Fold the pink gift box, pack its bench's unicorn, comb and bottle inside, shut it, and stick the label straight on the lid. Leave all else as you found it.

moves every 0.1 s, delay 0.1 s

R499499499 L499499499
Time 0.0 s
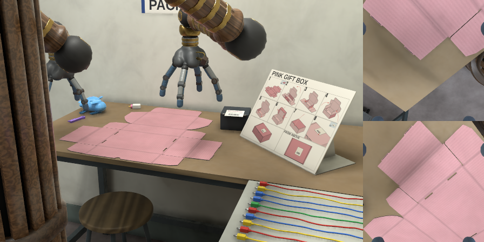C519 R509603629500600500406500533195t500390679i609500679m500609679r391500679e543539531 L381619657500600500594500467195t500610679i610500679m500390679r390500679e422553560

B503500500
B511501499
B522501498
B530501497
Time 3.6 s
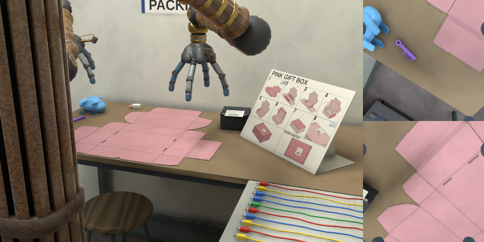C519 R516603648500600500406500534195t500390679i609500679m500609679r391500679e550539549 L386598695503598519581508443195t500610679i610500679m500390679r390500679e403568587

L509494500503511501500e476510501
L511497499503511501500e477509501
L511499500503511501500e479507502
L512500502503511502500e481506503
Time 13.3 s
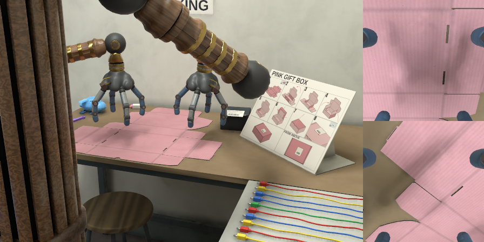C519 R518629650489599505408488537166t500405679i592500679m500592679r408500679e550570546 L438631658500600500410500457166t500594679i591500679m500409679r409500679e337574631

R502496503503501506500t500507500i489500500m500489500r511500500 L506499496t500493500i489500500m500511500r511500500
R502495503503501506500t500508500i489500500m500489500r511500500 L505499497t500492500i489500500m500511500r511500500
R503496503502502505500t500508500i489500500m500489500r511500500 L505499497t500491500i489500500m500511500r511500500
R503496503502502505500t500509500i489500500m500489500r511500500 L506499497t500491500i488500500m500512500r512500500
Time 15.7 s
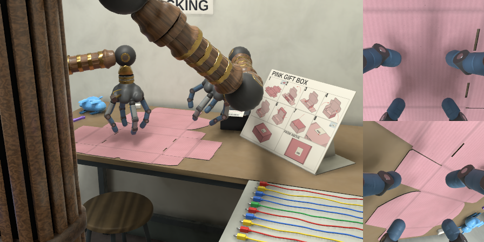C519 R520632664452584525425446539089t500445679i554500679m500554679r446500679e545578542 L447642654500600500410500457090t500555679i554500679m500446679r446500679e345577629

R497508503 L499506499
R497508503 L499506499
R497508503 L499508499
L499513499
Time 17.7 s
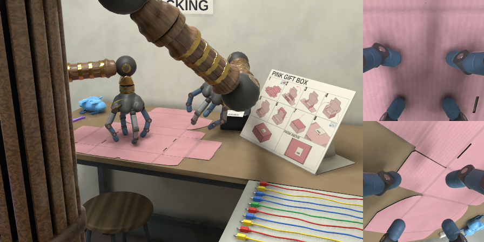C519 R519636666452584525425446539089t500445679i554500679m500554679r446500679e543579545 L447652654500600500410500457089t500555679i555500678m500446678r446500678e346581626

R494519502 L499509499i500499501r498498501
R492525502
R493521502 L499510499i500498502m499497502
R494512502
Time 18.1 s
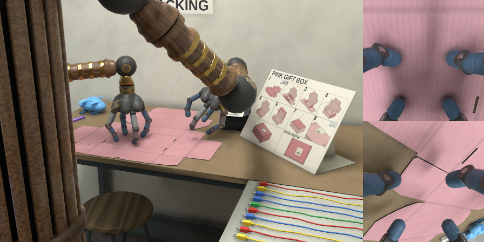C519 R517643667452584525425446539089t500445679i554500679m500554679r446500679e540580546 L447652654500600500410500457089t500555679i555500678m500446678r446500678e346581626

R495506501
R491504502t500497501
R487503504t500495501e498500505 Lr497498501
R487502504t500494502 Lr497498502
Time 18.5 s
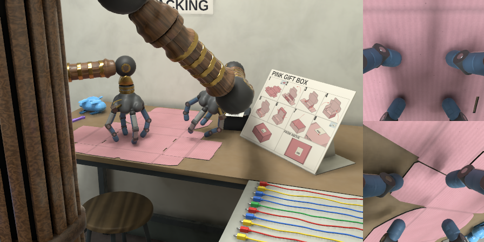C519 R516646667453585525425447539085t500449678i554500679m500554679r446500679e539581546 L447652654501600500410500457089t500555679i554500679m500446679r445500678e346581626

R491502503t500494502 Li501498501
R493501501t500496502 L500511499m499496501
R494499501 Lr497497502
R494494501 Lm500496501
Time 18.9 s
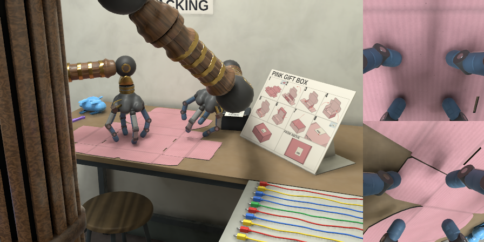C519 R513645668454585524424448539090t500444679i554500679m500554679r446500679e539581547 L447652654500600500410500457089t500555679i554500679m500446679r445501679e346581626

R493488501 Li502498501m500495501
R493483501501500502500t500502500
R492480502t500506499
R490479503t500508499
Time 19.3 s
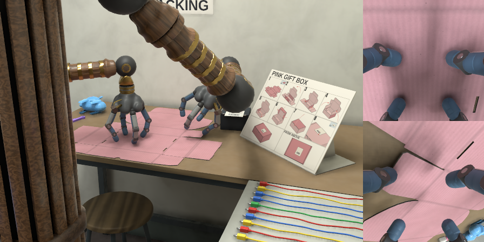C519 R512641669453585525425447539097t500438680i554500679m500554679r446500679e540580547 L447652654500600500410500457089t500555679i554501679m500446679r446501679e346581626

R487478504t500510498
R483479505t500511498 Li502497502r497496502
R479481506t500512498e500495507 Lm500494501
R476485508t500512498e499495509 Lr497496501
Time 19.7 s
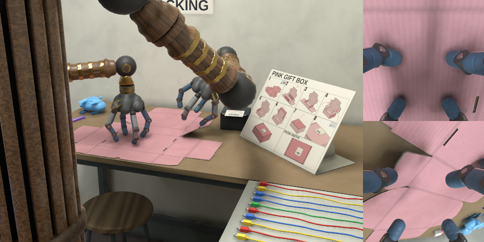C519 R509632670454585525425447539095t500440680i554500679m500554679r446500679e541578549 L447652654500600500410500457089t500555679i554500679m500446679r446501679e346581626

R473491509
R472497510t500507499
R473504510t500500501 Lr497496501
R475510510t500493503 Li503497501
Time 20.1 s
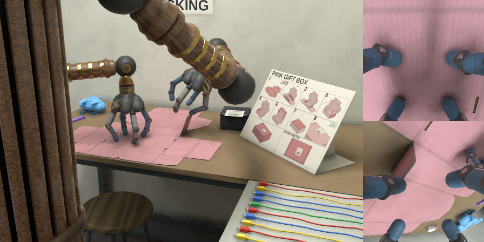C519 R500625673454585524424448540078t500457675i554500679m500554679r446500679e541576553 L447652654500600500410500457091t500554679i554500679m500444679r445500679e346581626

R475513509t500487506 Lt500501500
R476515509t500480508 L499511500m500497500
R477516509t500474509
R479517508t500468510e490504508 Li503498502m499498501
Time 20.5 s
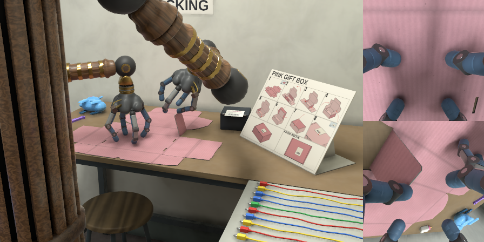C519 R489628677453585525425447539067t500467672i554500679m500554679r446500679e536577557 L446652654500600500410500457091t500554679i555499679m500444679r446499678e346581626

R481518507t500464509e491503507 Lm499499501r496498502
R485518506t500461508 Lt500502501
R489519504t500465506 Li502499502r495498502
R487513503t500489500 Lm498499501
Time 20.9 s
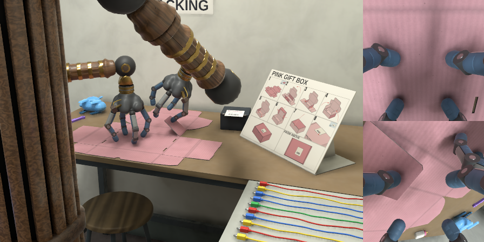C519 R480634680452584525425446539098t500436681i554500679m500554679r446500679e532578560 L446652654500600500410500457091t500554679i555500679m501444679r446500678e346581626

R489511502t500499500 Lt500501500m498499501
R493507502t500505499 Lr494497502
Rt500510499
R497503500t500511499
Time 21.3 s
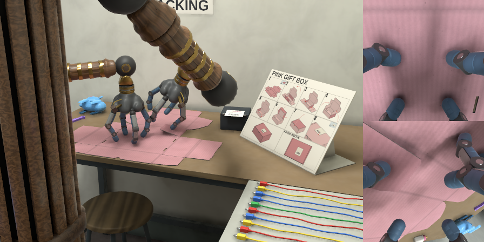C519 R477638681452584525425446539107t500428681i553499679m500554679r446500679e529580561 L447652654500600500410500457091t500555679i555500679m501445679r446500678e346581626

Rt500511499i503502501
Rt500510499i504502501 Lr494496503
Rt500508499i505502501 Lm498499500
Rt500506499
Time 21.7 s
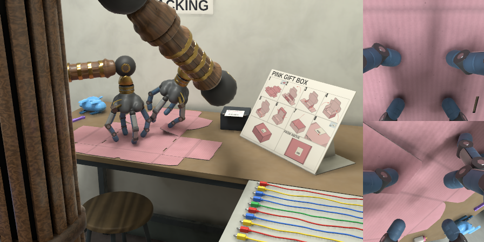C519 R477639682451584524425446539093t500442680i552499679m500554679r446500679e529580562 L447652654501600500410501457091t500555679i555500679m501445679r446500679e346581626

Ri506503501 Lm498499500r493496502
R498498499t500502499 Lr493497502
R504477497i507503500 Li502498501
R512454494t500500499 Lt500500501r492497502
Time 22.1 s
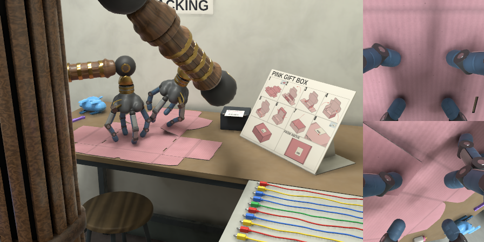C519 R477639682452584524425446538087t500447679i553499679m500554679r446500679e529580562 L446652654500600500410500457090t500555679i555500679m499446679r446500679e346581626

R527449486t500498500i501500500e524487490 L500511499
R538460476t500498501i497498500e527490480 Le502500500
R539477461500499501500t500498501e522502466
R532490448500497501500e516512455
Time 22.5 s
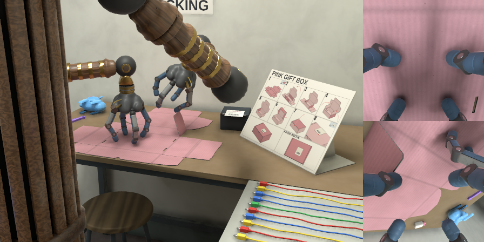C519 R487620676452584526425446539088t500446678i557501679m500554679r446500679e538576556 L446652654500600500410500457090t500555679i555500679m499445679r446500679e346580627

R526498441e511517450 Lt500499500m500498501
R524500439499497500500 Lr491497503
R519505438499495500500 Li502499502
R512509438498494500500 Lm501498501
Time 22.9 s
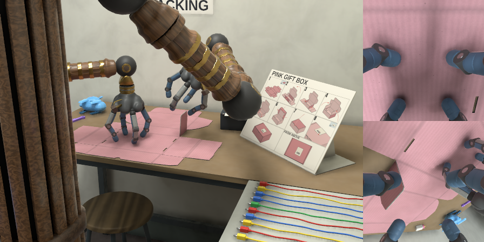C519 R500618652451584525424445536089t500445679i555500679m500554679r446500679e543583533 L447652654500600500410500457090t500555679i555500679m499446679r446500679e346580627

R500516439498492500500e490518454
R491522441498491500500e485518455
R486525443498490501500e482518457 Lr491497502
R485526445498490500500e488510457 Lt500499499
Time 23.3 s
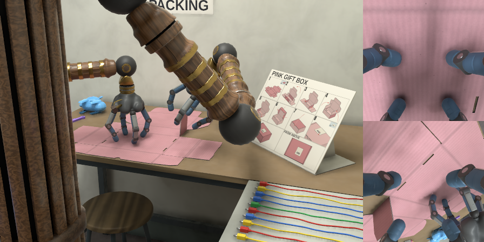C519 R502624625449584520421446529089t500445679i555500679m500554679r446500679e538593511 L447652654500600500410500457090t500555679i554500679m499446679r445500679e346580627

R484530449499490500500e499499458 Lm502497500
R484536454498491500500e498498461
R486536471498494500500e493502477
R489531490 Lt500501500
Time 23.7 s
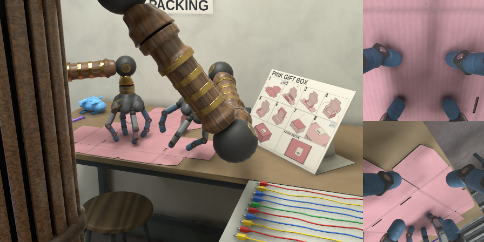C519 R495638603447584513418445518089t500445679i555500679m500554679r446500679e534595491 L447652654500600500410500457090t500554678i554500679m500444679r445500679e346580627

R492521500 Li504498501m501500500
R494509502
R490503503
R486502504t500495502 Li504497502m500501501
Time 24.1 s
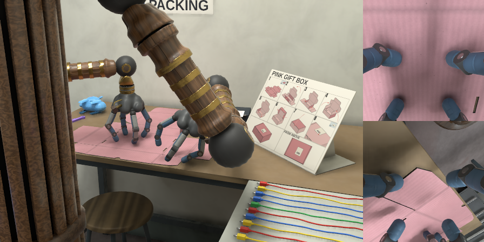C519 R492646601447584511417446517085t500449677i555500679m500554679r446500679e532597490 L447652654500600500410500457092t500555678i554501678m501444679r445501679e346580627

R488501504t500494502 Li503498502m500499501r494497502
Rt500494502 Lt500497500i497499500m499505500r503499500
R493500502 Lt500494499i491499498m499509498r509499498
R494497502 Lr510499498
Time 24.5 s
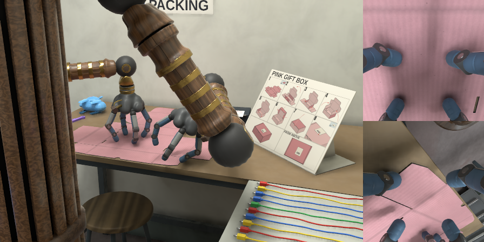C519 R490646601449585510417448518089t500445678i555500679m500554679r446500679e532597491 L447652654500600500410500457091t500555678i554501678m501444679r445501679e346580627

R494492502 Li493499499
R495486501t500500501 Lt500496500i499500500m500504500r502500500
R494482501t500504500 Lt500497500i503500501m500501501r498500501
R492480502t500506500 Lt500498500i504500501m500500501r496500501
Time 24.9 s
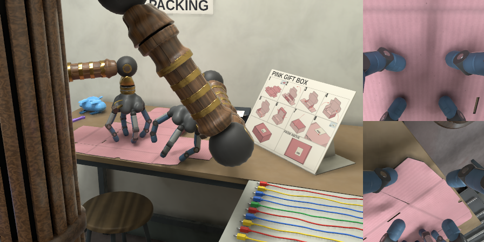C519 R489642602448585510417447517096t500439680i555500679m500554679r446500679e532597492 L447652654499600500410499457085t500554678i546500677m500449677r454500677e347580627

R489479503t500508499 Li505500501m500499501r495500501
R486478504t500510499 Lt500499501m500498502r494500502
R482480506t500511498 Li505500502
R478482507t500512498 Li505500502
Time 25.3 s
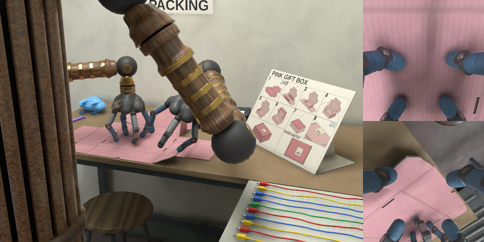C519 R486633603448585511417447518096t500439680i555500679m500554679r446500679e534596495 L447652654499600500410499457085t500554678i548500677m500449677r452500677e347580627

R475486508t500512498 Lr495500501
R473491509t500510498 Li505500501r495500501
R471499509t500506499 Lm500497501
R472506508t500499501
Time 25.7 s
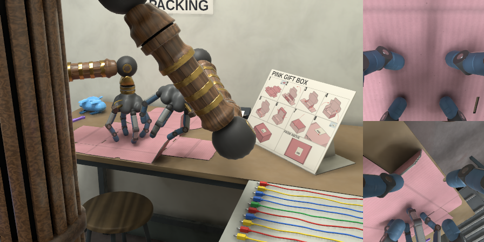C519 R479626606450586511416449518082t500453677i555500679m500554679r446500679e534596501 L447652654499600500410499457085t500554678i549500677m500449677r451500677e347580627

R473510507t500491504 Lt500500501r495500501
R474512506t500484507
R475514506t500477509e484511506
R476515507t500471510
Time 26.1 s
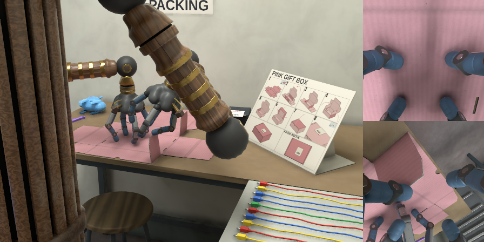C519 R468627609448585511417447516067t500467671i555500679m500554679r446500679e530599506 L447652654499600500410499457085t500553678i550500677m500449677r450500677e347580627

R478516507t500465510
R481517506t500461509
R485517505t500466506
R485513505t500488500
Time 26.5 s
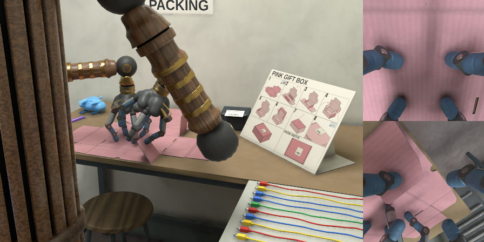C519 R458633612447584510417446517097t500438681i555500679m500554679r446500679e525602510 L447652654499600499410499457085t500553678i550500677m501449677r450500677e347580627

R488512503t500498500
R491511502t500504500 Lm500497502
R495507502t500508499
Rt500510499
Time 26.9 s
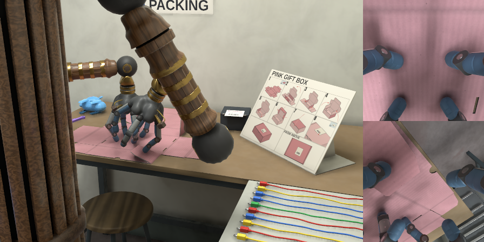C519 R453638614447584511418446517106t500429681i555500679m500554679r446500679e522604511 L447652654499600499410499457085t500554678i550500677m500449677r450500677e347580627

Rt500510499
R499501500t500509499r496500501
Rt500508499
Rt500506499
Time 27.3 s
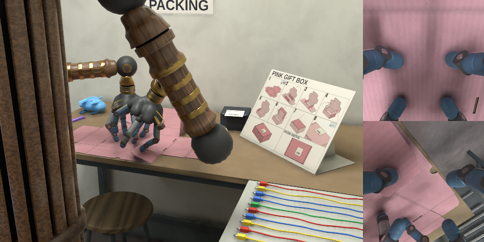C519 R453639614447584511418446517093t500441680i555500679m500554679r448500679e522604510 L447652654499600499410499457085t500554678i550500677m501449677r449500677e347580627

Rt500504499r495500500
hold
hold
Rr495500501
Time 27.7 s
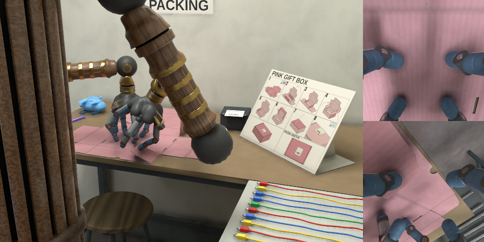C519 R453639614447584512418446517087t500447679i555500679m500554679r447500679e522604510 L447652654499600499410499457085t500554679i550500678m501449677r449500677e347580627

R502491500r494500501
R508467498t500499500
R519451494r498500500
R536455489500500500500t500498500r502500500
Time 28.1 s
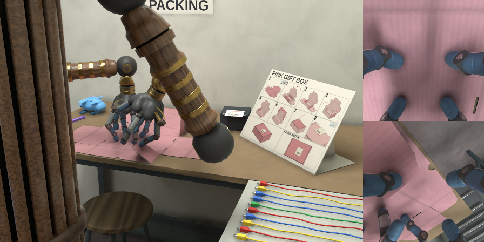C519 R454633614447584511418446517087t500447678i555500679m500554679r442500679e523603511 L447652654499600499410499457085t500554678i551500678m501449677r449500677e347580627

R550469489500502500500e520489488
R560485495499504501500r503500500e517490484
R563497502499505501500
R565503505500506500500
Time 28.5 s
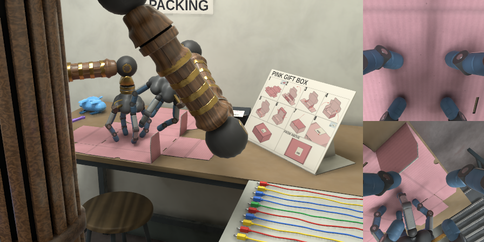C519 R474619611447584513418446520089t500445679i555500679m500554679r444500679e532598507 L447652654499600500410499457085t500554678i551500677m500449677r449500677e347580627

R564506506500506500500
R562509509500506500500
R559515513500506499500
R554524518500506499500
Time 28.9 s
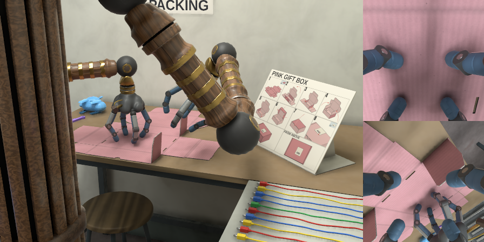C519 R502621614448583518421445527089t500445679i555500679m500554679r445500679e538593503 L447652654499600500410499457085t500554679i551500677m500449677r449500678e347580627

R548532521500506499500
R540540522500506499500e506494513
R528542519
R509537511500502498500
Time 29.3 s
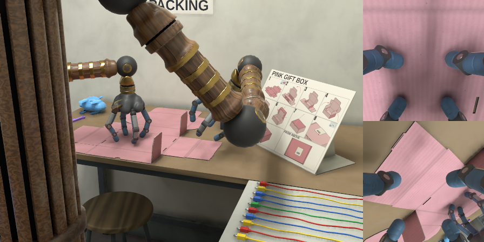C519 R524635624449583521424444533089t500445679i555500679m500554679r445500679e542590507 L447652654499600500410499457085t500554679i551500677m500449677r449500678e347580627

R495528505
R491515502
R491505502t500498501
R487502504t500496502
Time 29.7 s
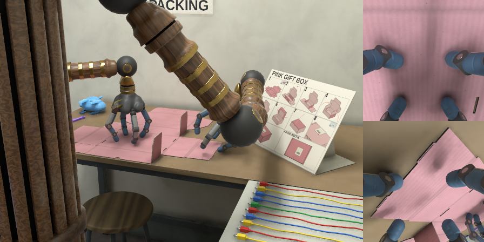C519 R527646627450584522424446535086t500449677i555500679m500554679r445500679e540591509 L447652654499600500410499457085t500554679i551500677m500449677r449500678e347580627

R486502505t500495502
R490502503t500494502
R492501502
R493498501501500502500t500495502
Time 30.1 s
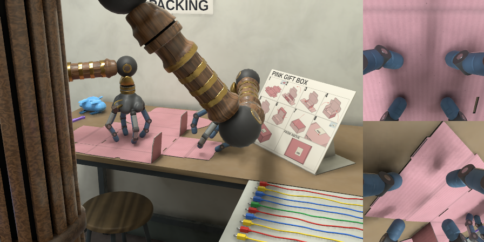C519 R524646628452585522423447535088t500447678i555500679m500554679r445500679e539592510 L447652654499600500410499457085t500554679i551500677m500449677r449500678e347580627

R493494501t500496502
R493489501
R493484501
R492481502t500504500
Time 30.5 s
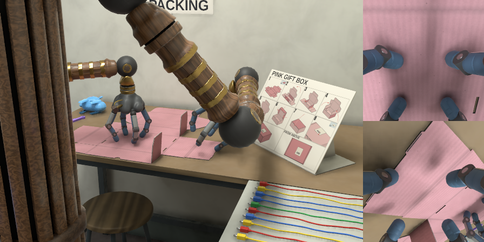C519 R523643628451584523423446535095t500440680i555500679m500554679r445500679e539592510 L447652654499600500410499457085t500554679i551500677m500449677r449500678e347580627

R490480502t500506499e507495503
R488479503t500508499
R484480504t500510498
R480481506t500511498
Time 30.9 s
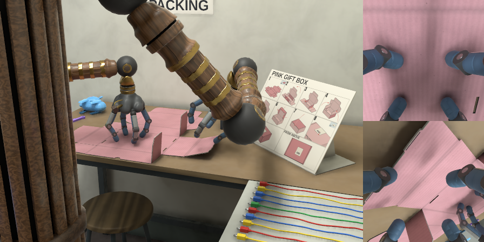C519 R521635629452585523423447535096t500438681i555500679m500554679r445500679e542590511 L447652654499600500410499457085t500554679i551500677m500449677r449500678e347580627

R477484507t500512498
R474488508t500512498
R473498509t500510498
R474517509
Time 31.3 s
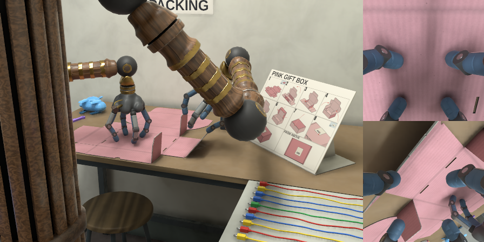C519 R514627631453585522423448536088t500447678i555500679m500554679r445500679e543589514 L447652654499600500410499457085t500554679i551500677m500449677r449500678e347580627

R477531509501500502500t500498501
R481535508500500500500t500485507
R486534506499500498500t500470513e491507504
R493531505499500497500t500460519
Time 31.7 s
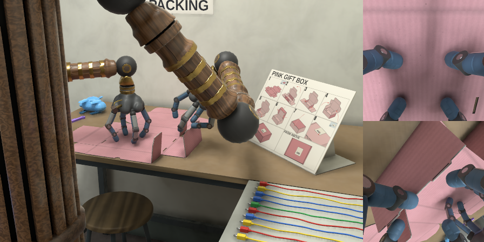C519 R505633634453586522422448536054t500480662i555500679m500554679r445500679e539592517 L446652654499600500410499457085t500553678i551500678m500448678r448499678e347580627

R498527503499500498500t500455516
R496511500t500478503r500495500
R496500499500500499500
R496493500499500497500t500497499
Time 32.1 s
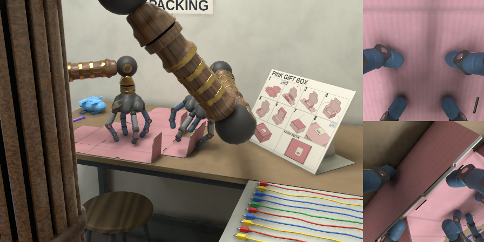C519 R504643635456587520420451536102t500433682i555500679m500554679r445500679e537593518 L447652654499600499410499457085t500554679i552501678m501450677r448501678e347580627

R494488502498500496500t500507499r500501500
R491481503498500496500t500511499
R488477504498500496500t500513499
R485476506498500495500t500513498
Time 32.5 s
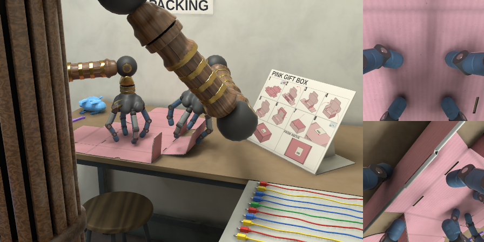C519 R502638636460590518418456537102t500432681i555500679m500554679r446500679e539591521 L447652654499600500410499457085t500554679i552501678m500449677r448500678e347580627

R483478506497500495500t500512498
R484481506498500496500t500510498
R488487504499500498500t500505498i496500499m500496499r504499499
Rt500506498i491500498m500491498r509499498
